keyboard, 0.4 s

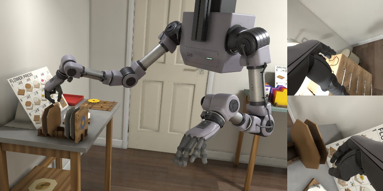R -440 443 1349, 8 94 32, -94 18 -30, 12, tips 14 33 125, 22 60 126, 5 60 125, -11 40 66, -27 38 59. L 182 426 761, -9 96 -28, 84 22 49, 96, tips 15 12 123, 26 -105 124, 5 -106 125, -16 -106 122, -40 -102 103. Base. Camera 606, 2 28 96, 100 -6 0

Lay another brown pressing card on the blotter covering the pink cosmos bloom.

R> a12 r7 s60 k14 e23 j2
